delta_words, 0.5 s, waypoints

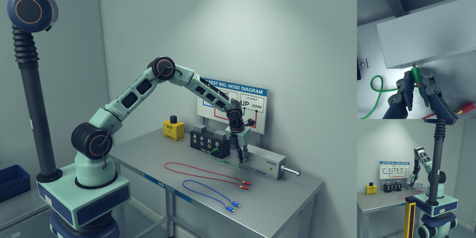R 290 673 1257, 24 94 25, 72 0 -69, 12. Base. Camera 738, -1 35 94, 100 2 0

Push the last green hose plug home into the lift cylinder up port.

R right 13 up 5 away 21 tipaway 2 tipright 2 close 12 B500500500
